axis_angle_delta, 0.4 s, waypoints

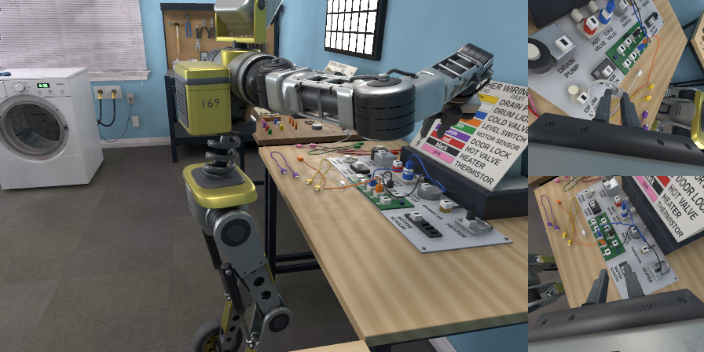R 415 -321 274, 26 52 -81, 90 -44 0, 28. L 516 172 150, -15 -65 -74, -89 -25 39, 17. Base. Camera -287 -957 515, 35 85 -39, 92 -38 0

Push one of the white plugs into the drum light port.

right position: 0.0 0.0 0.0
left position: 2.6 2.1 -5.6; rotation: -0.09 -0.66 -0.75 33.4; gripper: 0.0
base: 0.0 0.0 0.0
